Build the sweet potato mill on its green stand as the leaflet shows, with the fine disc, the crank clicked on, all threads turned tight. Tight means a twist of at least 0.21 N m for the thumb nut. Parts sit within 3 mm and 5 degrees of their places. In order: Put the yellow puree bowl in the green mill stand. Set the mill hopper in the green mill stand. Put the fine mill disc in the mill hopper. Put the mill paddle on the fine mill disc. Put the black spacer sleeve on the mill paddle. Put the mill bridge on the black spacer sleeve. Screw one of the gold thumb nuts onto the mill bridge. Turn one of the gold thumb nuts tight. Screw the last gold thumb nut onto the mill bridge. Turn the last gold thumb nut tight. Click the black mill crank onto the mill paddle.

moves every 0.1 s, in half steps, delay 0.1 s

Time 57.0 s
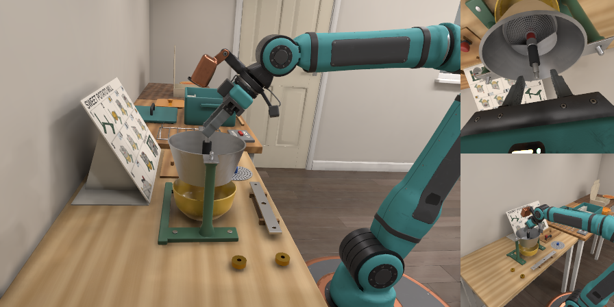C520 R492553429437578499501500400052

R575482517500568503500
R580506518501576502500
R586514519501580502500
R587516518501582502500
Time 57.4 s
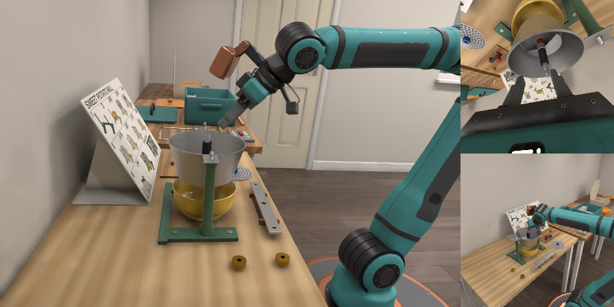C520 R504549432441578522465500406052

R589516516501582502500
R591518515500582500500
R592520514502580499500
R591532512500580497500
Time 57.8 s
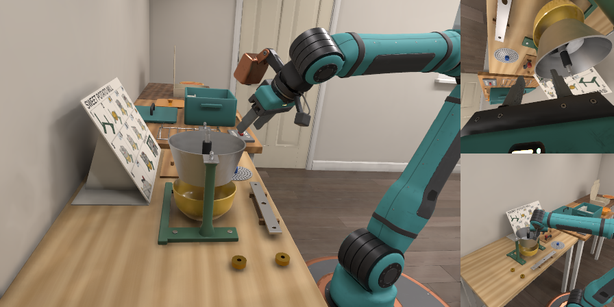C520 R518552435456577546427499432052

R590548511502580499500
R579576506500576497500
R566604506500568497500
R544628502500550497500
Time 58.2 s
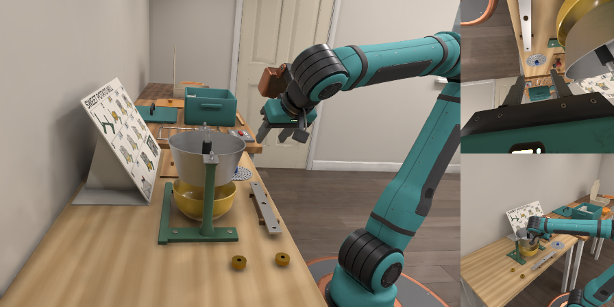C520 R532561437479577561405499469052

R523640501500534497500
R506640498500518497500
R493630498
R492600499
